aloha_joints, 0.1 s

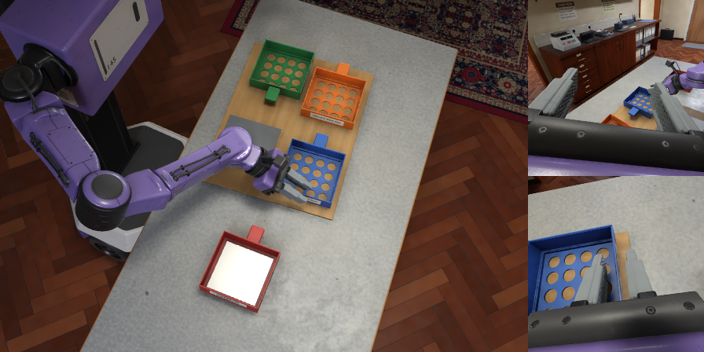R joints 91 32 66 102 5 65 79, 630 -79 860, 81 10 -57, 12 -99 0, 27. L joints 133 116 62 134 -44 -37 135, 460 288 1145, 74 -67 -7, -66 -70 -28, 94. Torso joints 709. Base. Camera 762 -656 2101, -17 41 -89, 90 43 3
[2.326, 2.018, 1.084, 2.340, -0.762, -0.644, 2.362, 1.00, 1.582, 0.564, 1.148, 1.776, 0.089, 1.133, 1.370, 0.29, 0.709, 0.000, 0.000, 0.000]

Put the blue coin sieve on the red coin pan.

[2.327, 2.018, 1.084, 2.340, -0.761, -0.644, 2.361, 1.00, 1.562, 0.551, 1.146, 1.745, 0.078, 1.114, 1.383, 0.29, 0.709, 0.000, 0.000, 0.000]
